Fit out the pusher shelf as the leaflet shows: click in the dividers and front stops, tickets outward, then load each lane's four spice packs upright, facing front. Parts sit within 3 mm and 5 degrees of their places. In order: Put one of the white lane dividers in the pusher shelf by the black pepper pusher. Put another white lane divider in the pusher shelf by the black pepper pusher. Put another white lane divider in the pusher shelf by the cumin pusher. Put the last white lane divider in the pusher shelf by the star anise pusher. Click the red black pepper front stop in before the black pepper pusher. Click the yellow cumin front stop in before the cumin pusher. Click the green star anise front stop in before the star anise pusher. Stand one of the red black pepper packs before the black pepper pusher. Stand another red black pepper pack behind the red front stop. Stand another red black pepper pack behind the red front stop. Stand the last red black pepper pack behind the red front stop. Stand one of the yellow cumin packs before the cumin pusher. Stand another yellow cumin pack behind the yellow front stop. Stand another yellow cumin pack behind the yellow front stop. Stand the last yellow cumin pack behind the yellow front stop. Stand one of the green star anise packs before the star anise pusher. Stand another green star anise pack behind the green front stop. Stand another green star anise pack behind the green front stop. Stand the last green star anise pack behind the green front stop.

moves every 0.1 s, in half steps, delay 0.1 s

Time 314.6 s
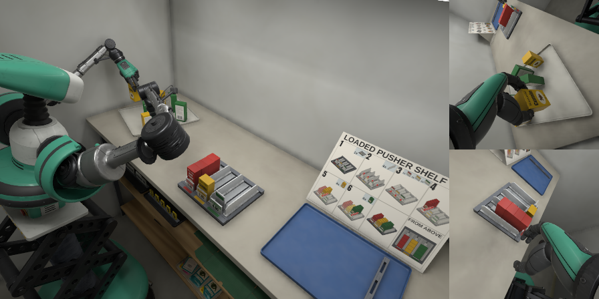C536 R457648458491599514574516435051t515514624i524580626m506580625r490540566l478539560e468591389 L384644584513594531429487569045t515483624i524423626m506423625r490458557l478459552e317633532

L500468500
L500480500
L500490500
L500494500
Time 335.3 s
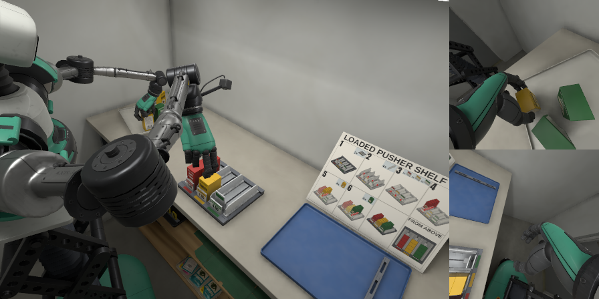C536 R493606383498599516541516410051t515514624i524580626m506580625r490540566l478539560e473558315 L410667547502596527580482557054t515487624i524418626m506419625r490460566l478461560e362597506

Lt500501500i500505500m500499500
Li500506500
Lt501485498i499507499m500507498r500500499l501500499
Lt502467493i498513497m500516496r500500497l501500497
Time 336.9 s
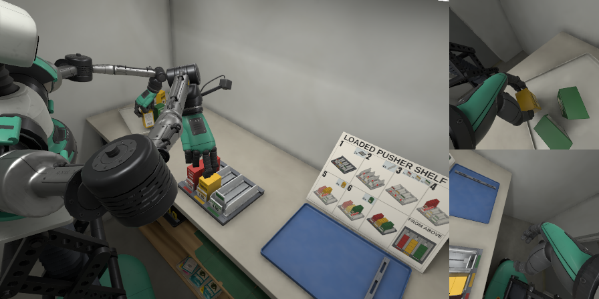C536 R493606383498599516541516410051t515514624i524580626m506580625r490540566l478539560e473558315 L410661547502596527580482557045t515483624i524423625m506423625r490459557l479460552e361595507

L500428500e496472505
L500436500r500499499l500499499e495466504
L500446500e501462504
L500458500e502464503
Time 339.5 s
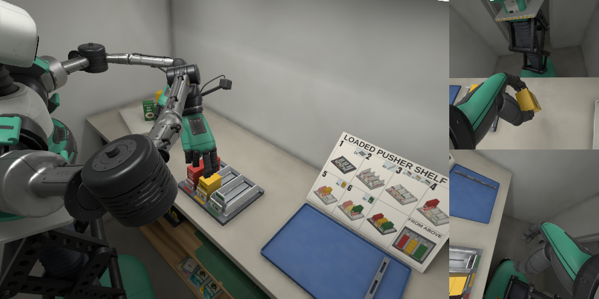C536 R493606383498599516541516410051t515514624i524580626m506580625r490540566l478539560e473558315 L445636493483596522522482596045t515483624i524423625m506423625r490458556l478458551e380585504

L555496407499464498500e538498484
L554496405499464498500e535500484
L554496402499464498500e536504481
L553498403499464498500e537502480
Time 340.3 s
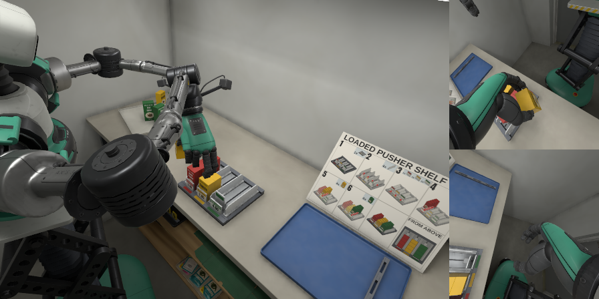C536 R493606383498599516541516410051t515514624i524580626m506580625r490540566l478539560e473558315 L468635451474596510470482594045t514483624i524424625m506423625r490457556l478458550e397584495

L548500404500464497500e540494467
L548500407499466498500e538494464
L541508417499470498500e538498464
L534516432500474497500e527500470
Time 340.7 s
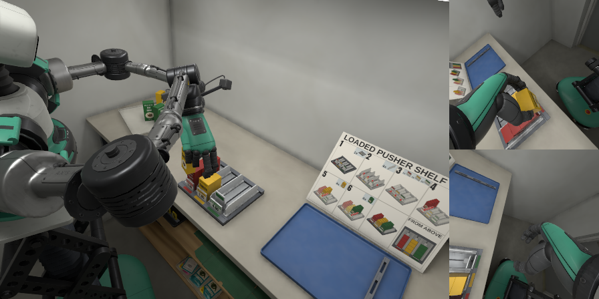C536 R493606383498599516541516410051t515514624i524580626m506580625r490540566l478539560e473558315 L478636431473596503447482583045t514483624i524424625m507423625r489457556l478458550e406583488

L526536451500480497500e524510475
L518546467500486497500
L510552480499490498500
L508540487499494498500
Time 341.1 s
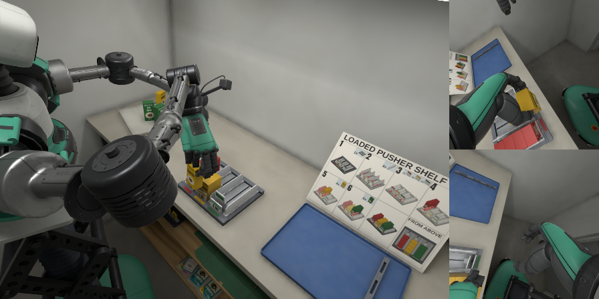C536 R493606382498599516541516410051t515514624i524580626m506580625r490540566l478539560e473559315 L484643419473596500435482574045t514483624i524424625m507423625r489457556l478458550e412585482

L502530493t505459486
L501518494
L500508497
hold
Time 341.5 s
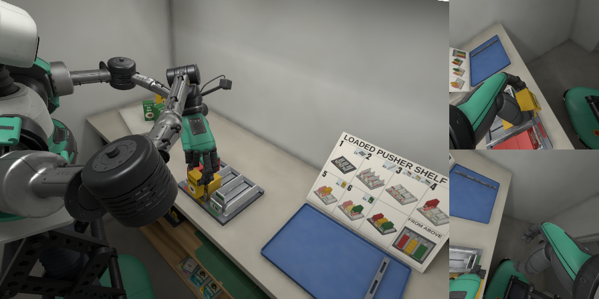C536 R493606383498599516541516410051t515514624i524580626m506580625r490540566l478539560e473559315 L485649417473596498433483572045t514483624i524424625m507423625r489457556l478458550e413588480

L500500500
hold
hold
L500498500500498500500
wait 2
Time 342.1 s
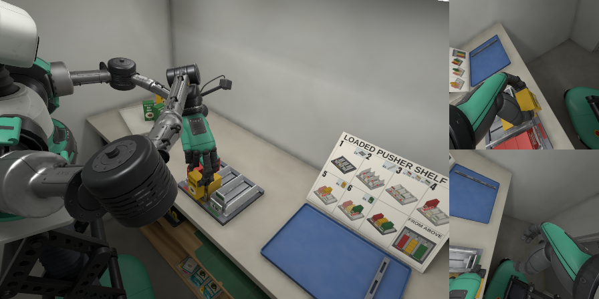C536 R493606383498599516541516410051t515514624i524580626m506580625r490540566l478539560e473559315 L486650417474596498433483572045t515483624i524424625m507423625r489457556l478458550e413589480

L506500515503496498500
L514500532506494495500
L521502534508496494500
L524504529508498494500
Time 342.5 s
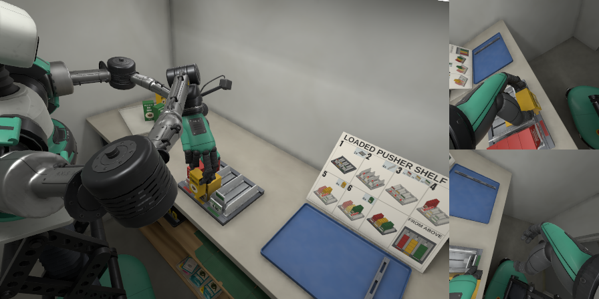C536 R493606383498599516541516410051t515514624i524580626m506580625r490540566l478539560e473559315 L487650420475597500430482570045t515483624i524424625m507423625r489457556l478458550e412588481

L526504528508500494500
L530506530508500491500e505492494
L530506530508500491500t505458485
L526506528507500492500
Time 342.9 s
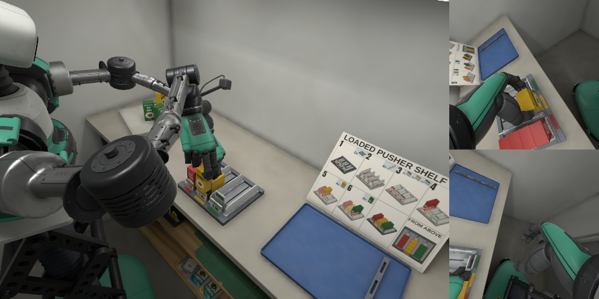C536 R493606382498599516541516410051t515514624i524580626m506580625r490540566l478539560e473558315 L493651426480598505429482568045t515484624i525424625m507423625r489457556l478458550e413588480

L516516518506500495500
L506524508
L501530502
L499534498
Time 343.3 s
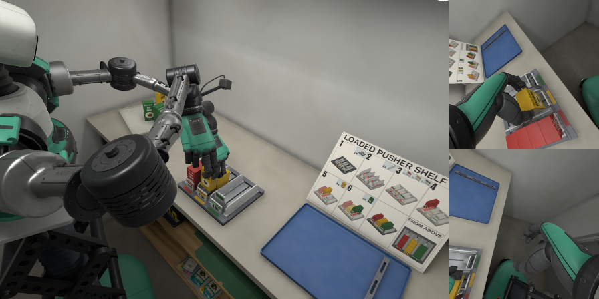C536 R493606383498599516541516410051t515514624i524580626m506580625r490540566l478539560e473558315 L496654430483598509429481568045t515484624i525424625m507423625r489457556l478458550e414588479

L499536498
L498534497
L498526497497500500500
L496522498497500502500
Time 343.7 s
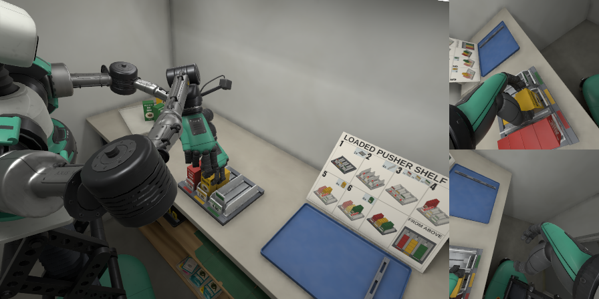C536 R493606383498599516542516410051t515514624i524580626m506580625r490540566l478539560e473558315 L496661430483598509429481568045t516484624i525424625m507423625r489457556l478458550e414592478

L497516500495498504500
L498510497495498504500
L496506495496500505500
L496504495496500505500
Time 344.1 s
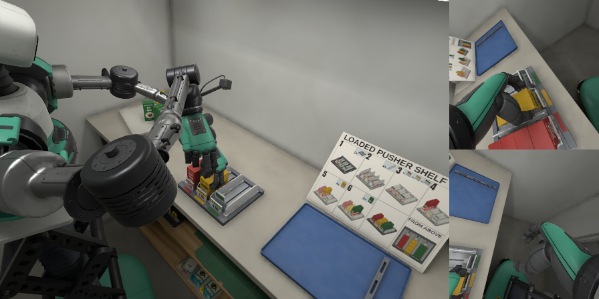C536 R493606383498599516542516410051t515514624i524580626m506580625r490540566l478539560e473558315 L495665429481598505429482568045t516484624i525424625m507423625r489457556l478458550e414595477

L496504495
hold
hold
hold
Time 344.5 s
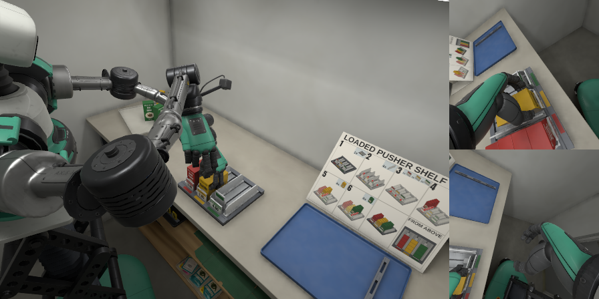C536 R493606383498599516541516410051t515514624i524580626m506580625r490540566l478539560e473558315 L495665428479598503429482568045t516484624i524424625m507423625r489457556l478458550e414596477

Lt502477495i498511498m499511497
L500502500t500499500i500501500m500501500
Lt500501500i500499500m500499500
L500500500t500501500i500498500m500498500
L500494500t500500499i500498500m500498500
L502484499t500501500i500497500m500498500
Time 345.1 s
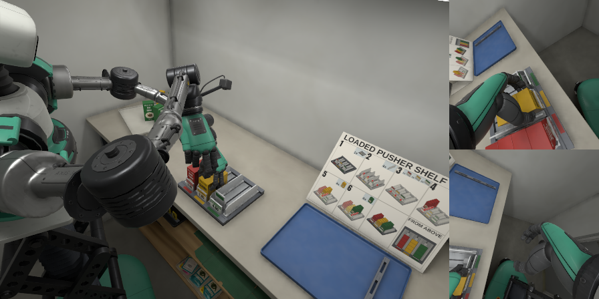C536 R493606383498599516541516410051t515514624i524580626m506580625r490540566l478539560e473558315 L495665428478598504429482568051t517488625i524422625m507421625r489457556l478458550e414596477

L500474497t499504500i500495500m500495500r500502503l500501503e502480503
L499466498t499503500i500496500r501503504
L500460500t499500500i499499500m500498500r500502506l501502506
L500456500t499498500m500501500l501501503
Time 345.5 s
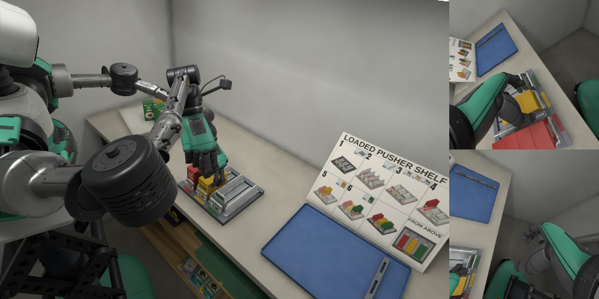C536 R493606383498599516541516410051t515514624i524580626m506580625r490540566l478539560e473559315 L495659428479598504429482568059t516491624i524417625m507416625r490459559l478459553e415593477

L500458500m500502500r500500502
L500460500i500501500r500500502l500500502
L500466500r500500502
L500474500r500500502
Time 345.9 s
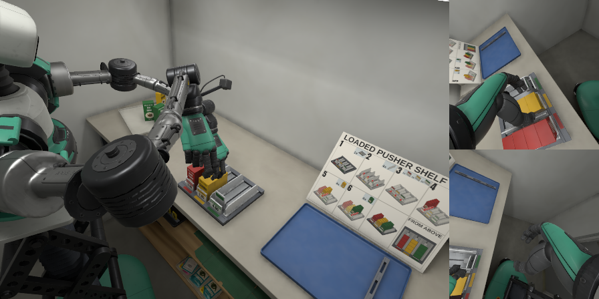C536 R493606383498599516541516410051t515514624i524580626m506580625r490540566l478539560e473558315 L495650428479598504429482568055t515489624i524418625m507418625r490460563l478461557e414589479

L500486500r500500502l501500502
L500494500r500500502
hold
Ll500500501
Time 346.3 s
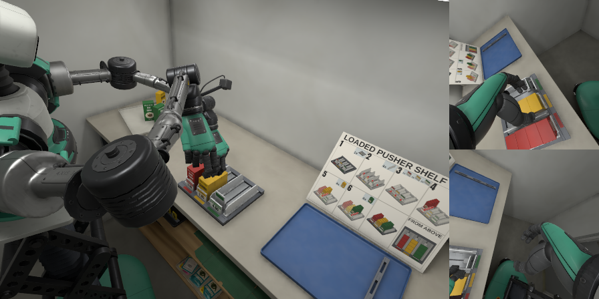C536 R493606383498599516541516410051t515514624i524580626m506580625r490540566l478539560e473559315 L495648428478598504429482568055t515489624i524418625m507418625r490460565l479461559e414587479

B501501500
B506506496
B514515490
B522523485
